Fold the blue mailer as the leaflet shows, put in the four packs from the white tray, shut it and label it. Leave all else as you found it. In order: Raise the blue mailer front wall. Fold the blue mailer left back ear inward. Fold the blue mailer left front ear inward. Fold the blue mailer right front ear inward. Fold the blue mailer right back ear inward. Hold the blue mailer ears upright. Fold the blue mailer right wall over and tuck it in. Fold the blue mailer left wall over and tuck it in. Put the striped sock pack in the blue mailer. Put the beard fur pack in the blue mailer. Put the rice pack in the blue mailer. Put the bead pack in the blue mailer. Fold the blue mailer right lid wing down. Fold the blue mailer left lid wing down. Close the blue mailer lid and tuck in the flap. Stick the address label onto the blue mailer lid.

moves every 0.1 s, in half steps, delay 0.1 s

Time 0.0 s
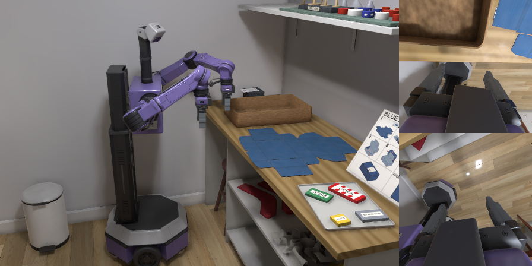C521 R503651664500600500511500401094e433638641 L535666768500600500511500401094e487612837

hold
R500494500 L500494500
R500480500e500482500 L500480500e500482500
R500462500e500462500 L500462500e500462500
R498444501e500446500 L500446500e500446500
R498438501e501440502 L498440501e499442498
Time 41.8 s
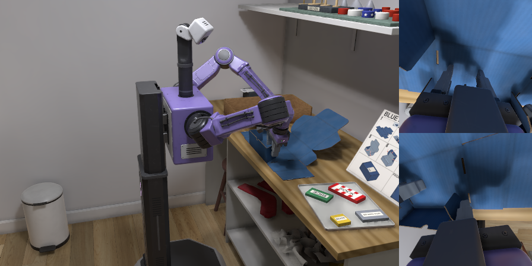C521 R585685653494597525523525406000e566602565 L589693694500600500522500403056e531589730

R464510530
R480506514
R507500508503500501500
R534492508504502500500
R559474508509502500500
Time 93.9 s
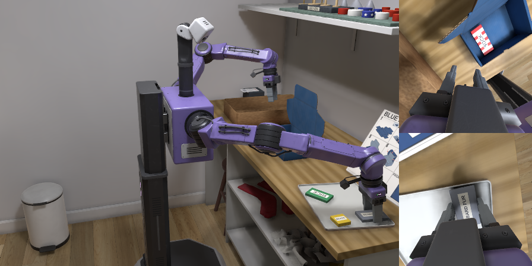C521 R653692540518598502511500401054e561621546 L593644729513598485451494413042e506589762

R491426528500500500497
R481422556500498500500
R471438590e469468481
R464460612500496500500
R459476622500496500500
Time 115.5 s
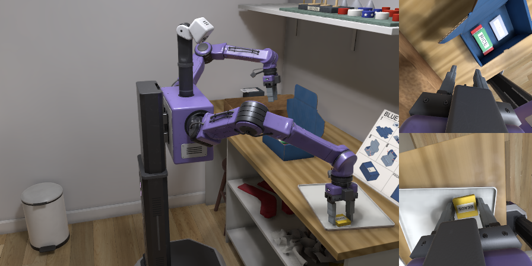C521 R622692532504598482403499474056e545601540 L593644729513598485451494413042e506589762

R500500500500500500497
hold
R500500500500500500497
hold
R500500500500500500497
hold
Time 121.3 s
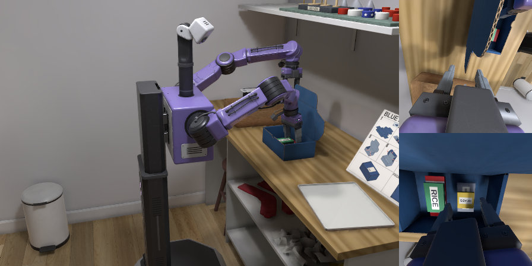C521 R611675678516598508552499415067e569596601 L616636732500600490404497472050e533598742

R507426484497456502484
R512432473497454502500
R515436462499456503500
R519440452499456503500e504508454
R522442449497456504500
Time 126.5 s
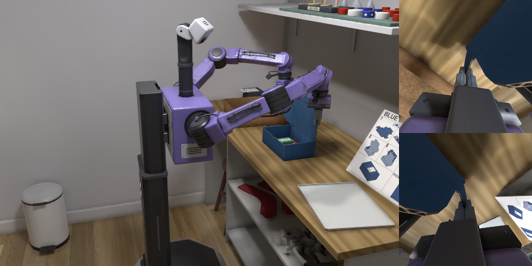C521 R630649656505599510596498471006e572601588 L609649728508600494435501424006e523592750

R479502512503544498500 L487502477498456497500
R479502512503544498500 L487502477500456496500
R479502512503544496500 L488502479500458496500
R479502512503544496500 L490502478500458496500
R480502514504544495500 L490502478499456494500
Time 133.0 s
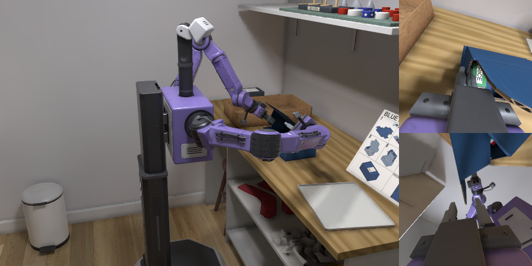C521 R600642651472501596436574481044e557624541 L592666712577560522530497405006e503566717

R492500527501500497500e509504508
R488502544502498495500e520506519
R486504552502498495500
R486504549502498495500
R489502541501498497500
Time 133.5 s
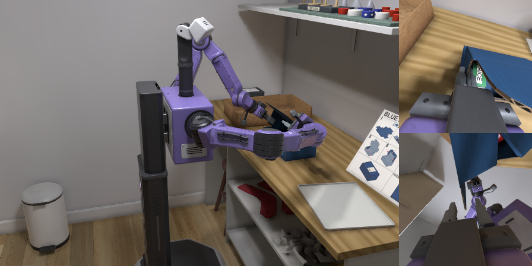C521 R598642659471501596438576481044e559624544 L592666712577560522530497405006e503566717

hold
R499500510
hold
R500502500500500500460
R500500500500500500460
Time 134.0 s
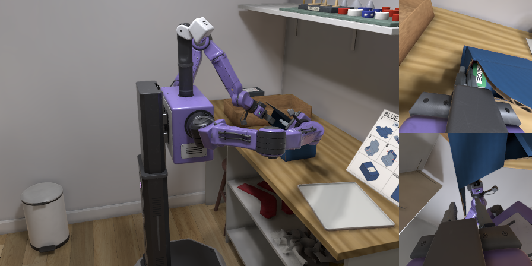C521 R597642663471501596439577480044e562624546 L592666712577560522530497405006e503566717

R500500500500500500460
R500500500500500500488
L500500500500498500520
L499498498500496500500e500500500
L492492493500496500500e494498506
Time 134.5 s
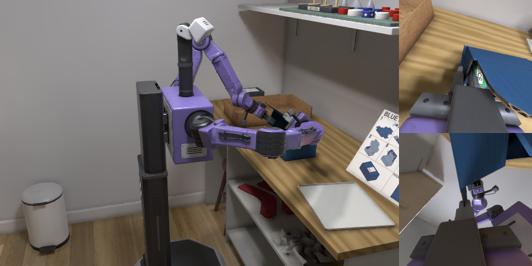C521 R597642663471501596439577481002e562624546 L592666712577560523530497405026e503566717

L466468485500496500500e461490529
L443448484e430486560
L440452508499500507500e426496597
L455470542498502517500e440518630
L471486578494506526500e444552677
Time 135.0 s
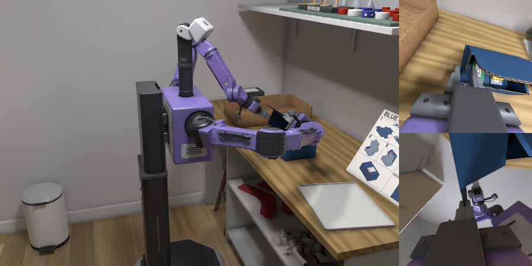C521 R597642663471500596439577481002e562624546 L583658711575561524532498405026e494564726

L482488598489510534500e437594706
L504478592484520532500e445622692
L531464572482528529500e471630652
L555458549478532522500e503616606
L568458531477534520540e531592567
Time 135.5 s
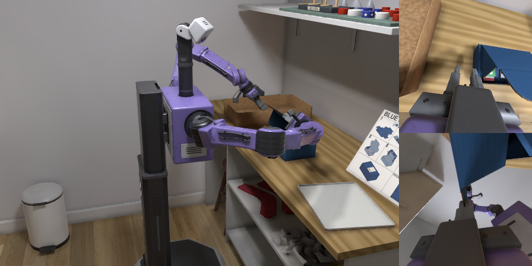C521 R597642663471500596439577481002e562624546 L583653729562578507520494402026e482584766

L573472507476534518540e553556530
R500502500499500498500 L575488483475534516540e573530503
R500506500501500490500 L579502460475534516529e589516487
R497508499504500482500 L579508449475534516500
R495514498507500471500 L579512444475536516500
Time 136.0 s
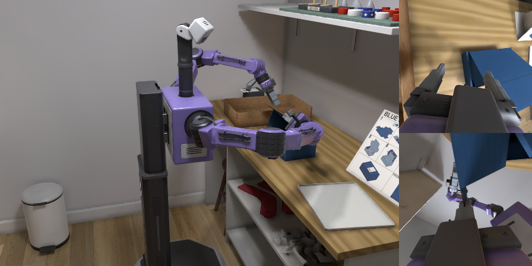C521 R597643663471500596441579482002e562625546 L600649728548585477496476403094e494597773

R492518498509500463500 L578516442474536515500
R492520498512500456500 L571524439474536515500
R494518497513500454500 L563532437474534515500
R495518498513502454500 L549544433475534516500
R495518498513502454500 L542554432475534516500
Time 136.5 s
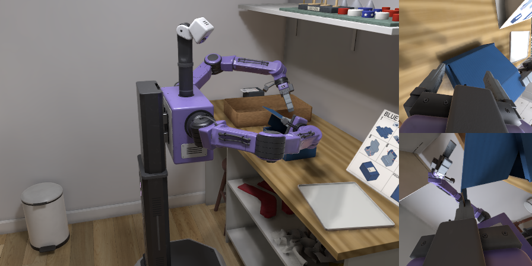C521 R595646662471500596467594490002e561627545 L616654715526582449475455414094e518604765

R497518499513502454500 L537560431475534516500
R497518499511500455500 L534562435477532516500
R500518500511500455500 L526562449483522510500
R500518500513500454500 L513560465490512506500
R502518499513502454500 L494538481
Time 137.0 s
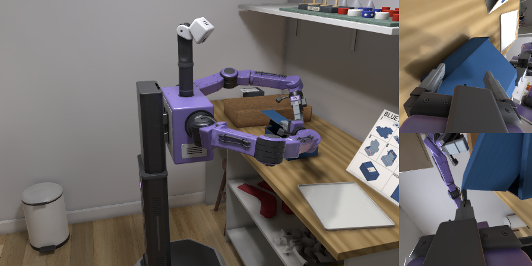C521 R595650662471500596500600500002e561630545 L623667701503574432463438431094e538619750

R501516502513502454500 L479514487
R503514501513500454500 L477500492e484494525
R504514503513500454500
R508516502514502455500
R511516503514502455500
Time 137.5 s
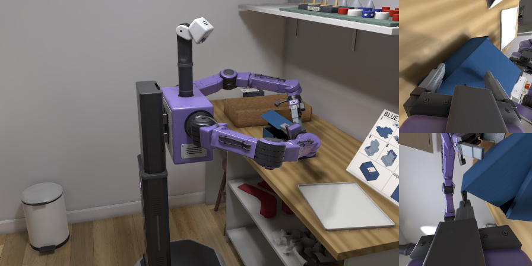C521 R595654662471500596534593511002e561634545 L621670699503573431463437432094e537621751

R512514505514502455500
R512514505512502456500
R514512504512504456500
R515512506514504455500
R515512506514502455500
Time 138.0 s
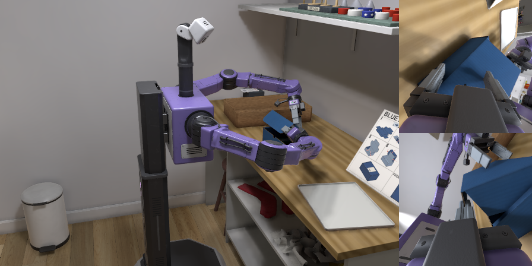C521 R597657663470499595563575520002e562637546 L621670699503572431463437432094e537621751

R515512506514502455500
R514510504512502464500
R512508505509504472500
R508504502505504484500
R504502503502502495500
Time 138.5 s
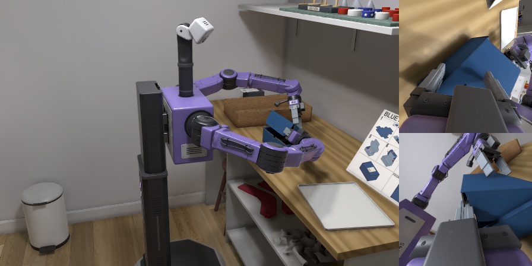C521 R599660663470499595582551526002e564639548 L621670699503572431463437432094e537621751

R501498502499502507500
R498496501495502519500
R495492498492502530500
R492490498488502539500
R490488499486502545500
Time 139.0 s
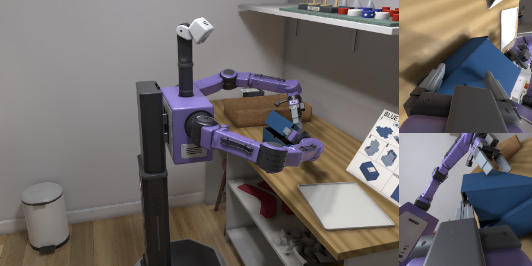C521 R598659663470499595576560524002e564639548 L621670699503572431463437432094e537621751

R490486499486502545500
R492486498486502545500
R492484498486502545500
R495484498485502547500
R495484498486502545500
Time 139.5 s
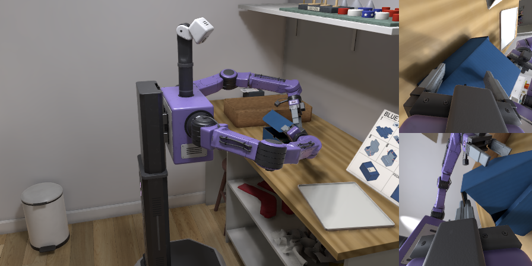C521 R596656662471500596552584516002e562636546 L621670699503572431463436432094e537621751

R495486498488502539500e495492491
R497490499490502531528e493496492
R499490498491502528500
R501490493493500525500
R505490472494500522500
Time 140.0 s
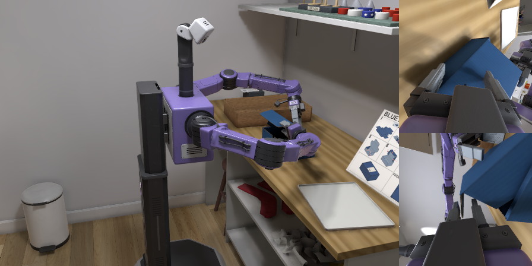C521 R595653662471500596528596508030e561634545 L621670699502573431463437432094e537621751

R511492455492502518500
R514486448486512515500
R512482456479520512500
R506476474476528507500
R503476489473532501470
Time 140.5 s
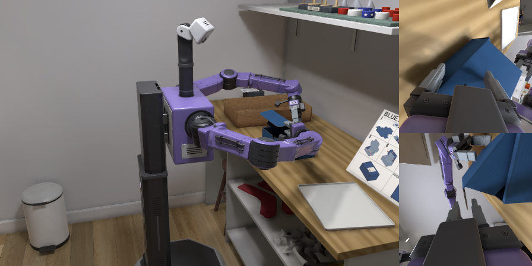C521 R597650653479507598515599496030e555631539 L621670699502573432463437432094e537621751

R501476502471534498500
R501476506471534498500
R498478513473534497500
R496478525475532496500
R488482555482524496500
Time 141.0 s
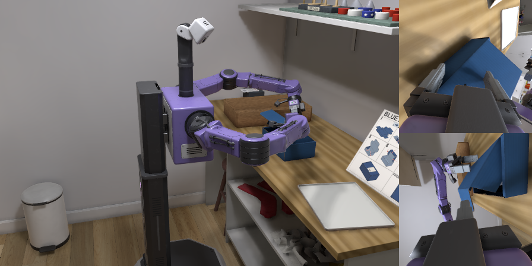C521 R597645654505528596512595472000e547625533 L621670699502573432463437432094e537621751

R480490587489514497500
R473504611
R472510612
R481510580
hold
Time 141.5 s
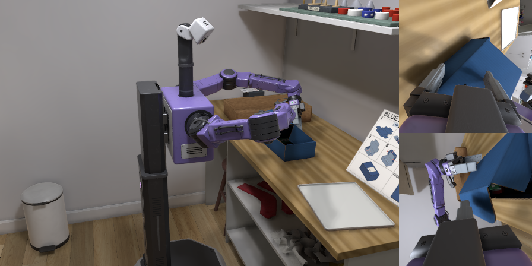C521 R593645674513534593511593464000e555610544 L621670699502573432463437432094e537621751

hold
R499500498
hold
R498502505
R493504525
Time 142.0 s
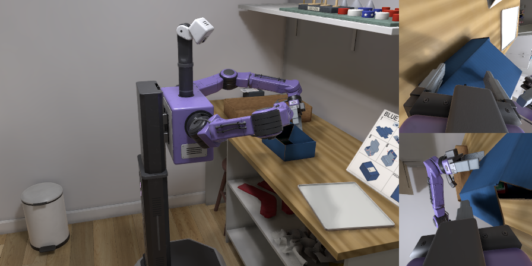C521 R592645676513534593511593465000e558608548 L621670699503573432463437432094e537621751

R489508541
R489508538
hold
hold
hold
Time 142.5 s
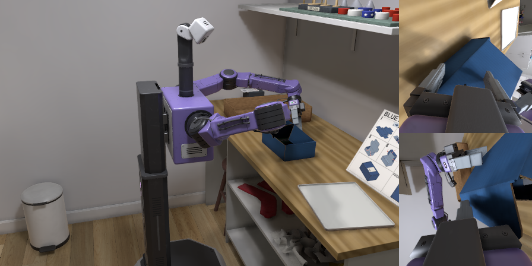C521 R590646683513534593511593465000e561605554 L621670699503573431463437432094e537621751

hold
hold
R490508503500502500500
R480518505
R472532507500504500500
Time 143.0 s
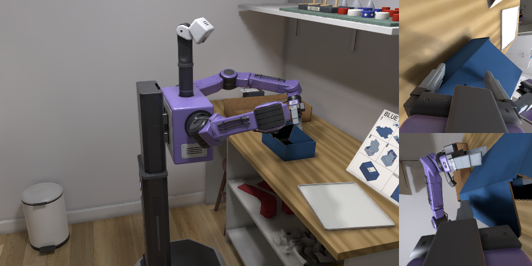C521 R590647683514534593511593465000e561605554 L621670699502573432463437432094e537621751

R473544509
R492552509 L499504498500502500500
R515556510498502501500 L501506497
R530548508 L501510497500504500500
R532538507 L500512496500504500500
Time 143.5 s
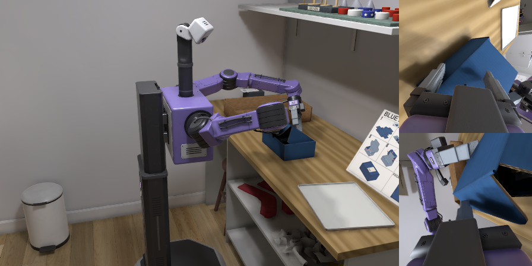C521 R587657684516534593510593464000e563606557 L620670699502573432462437432094e537622751

R519532505500500500500 L498514497
R508534502 L498518497
R497540499e510518506 L499526498
R494546497 L499534498
R491546496 L499536498
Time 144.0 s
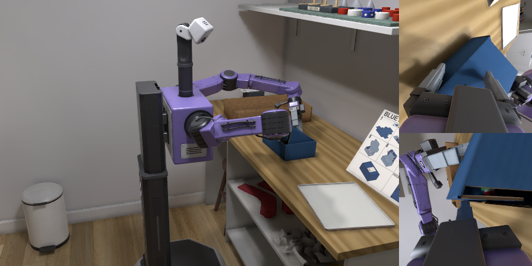C521 R589665685515534593510593464000e567613558 L621672698502573431461437433094e538623750

R494538497 L497532499
R497522499 L497524499
hold
hold
hold
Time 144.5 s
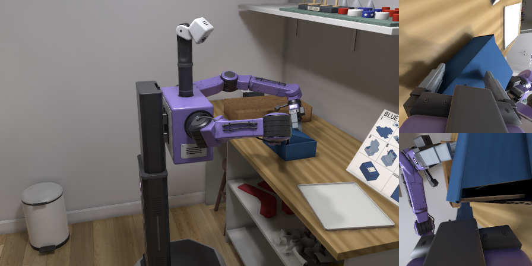C521 R587671684515534593510593464000e568616559 L621675698502572431461437433094e538624750

R491486496488498500500 L497516499
R480470488477496497500 L497520499
R481442487465494495500 L497522499
R496426489459494493500 L497518499
R517426493455494493500
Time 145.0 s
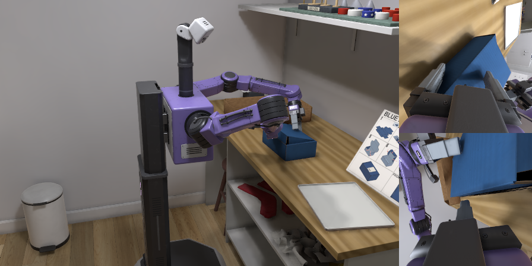C521 R584665683514546587513587452000e564602562 L621676698501572431461437433094e538625750

R535444496455494493500
R549488502458494494500
R556532505465494495500 L500512500
R540572505477496497500 L500512500
R517590502 L500508500
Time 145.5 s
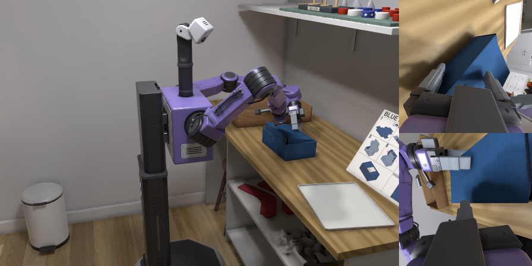C521 R593660683513571570520567428000e555582575 L620677698501572431461437433094e538625750

R502578499 L501490502
R499554498 L502462503
R497526499 L507426508
R496510497497500499500 L505406513502498499500
R498492497491500500500 L499412523503486498500
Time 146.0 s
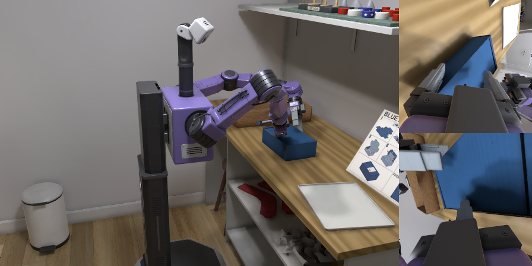C521 R594673683513572568521565427000e560586581 L621670699501573432461437433094e538622750

R501478497484498500500 L494430538503470498500
R509460495476498498500 L489448550505460497500e440454564
R515450494468498495536 L487456554505456497466e436460561
R526452485463498496500 L485466554503456498500
R537460479461498497500 L483476555502456499500
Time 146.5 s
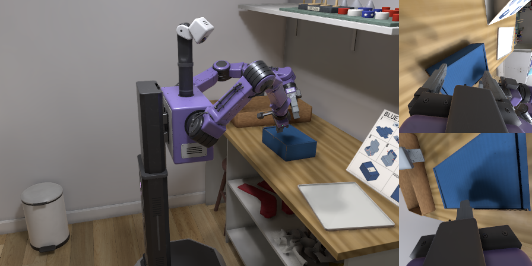C521 R595666682514582556523552418012e555579586 L619655708519575437478441423070e529612759

R545466474461498497500e488488539 L483484555500456500500
R550468474461498497500e494494542 L482492558498456501500
R550468474463498496500 L481496559497456499500
R550468474463498496500 L479498560495456498500
R550468474463498496500 L479496560494456497500
